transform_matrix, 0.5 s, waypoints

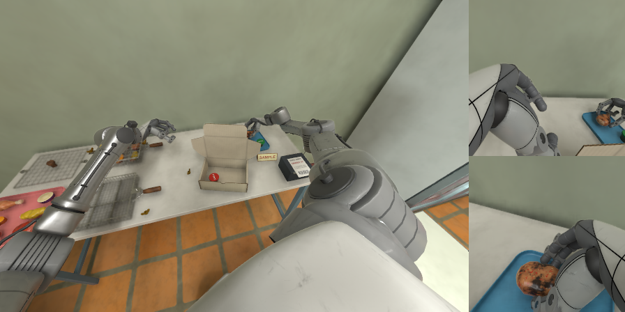R 673 -612 36, 13 57 -81, 98 -21 0, 46, tips 14 20 134, 25 83 135, 7 81 135, -11 43 67. L 720 -198 212, -33 -75 -57, -89 45 -7, 21, tips 15 -25 122, 17 -77 123, 7 -47 80, -11 -44 71. Base. Head -39 46. Camera 120 -55 647, 54 -44 -72, -63 -78 0
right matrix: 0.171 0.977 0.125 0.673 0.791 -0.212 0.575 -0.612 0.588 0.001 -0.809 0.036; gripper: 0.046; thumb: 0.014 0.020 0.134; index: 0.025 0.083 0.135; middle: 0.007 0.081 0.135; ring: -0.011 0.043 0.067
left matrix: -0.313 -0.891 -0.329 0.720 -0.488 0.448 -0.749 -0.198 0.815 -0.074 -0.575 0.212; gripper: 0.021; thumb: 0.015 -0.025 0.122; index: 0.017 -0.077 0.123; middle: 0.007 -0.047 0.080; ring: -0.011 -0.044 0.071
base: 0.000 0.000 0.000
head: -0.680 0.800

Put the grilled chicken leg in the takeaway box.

right matrix: 0.165 0.979 0.121 0.670 0.793 -0.205 0.574 -0.619 0.587 0.001 -0.810 0.081; gripper: 0.031; thumb: 0.014 0.030 0.132; index: 0.025 0.076 0.134; middle: 0.007 0.076 0.134; ring: -0.011 0.045 0.062
left matrix: -0.314 -0.891 -0.329 0.720 -0.488 0.448 -0.749 -0.198 0.815 -0.075 -0.575 0.212; index: 0.017 -0.077 0.124; middle: 0.007 -0.047 0.081
head: -0.677 0.798
